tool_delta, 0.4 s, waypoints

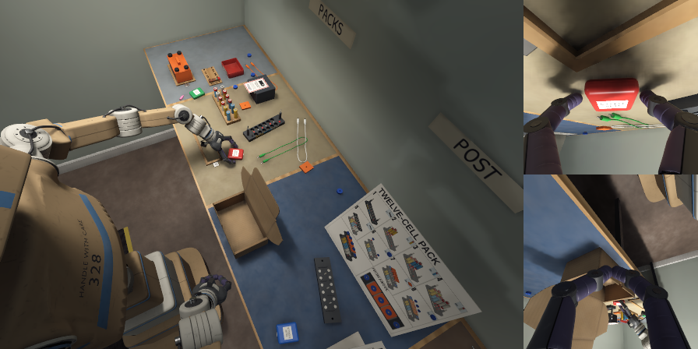R -110 877 129, 7 87 48, -99 0 15, 0, tips 0 -6 146, 0 7 147. L -97 1002 692, 62 79 -5, 7 0 100, 71, tips 0 44 146, 0 -43 147. Base. Camera 1869, 3 86 50, 100 -3 0

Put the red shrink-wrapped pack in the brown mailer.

R500500500t500502499i500496498 L499499500500500500501t500500500i500499500 B500500500
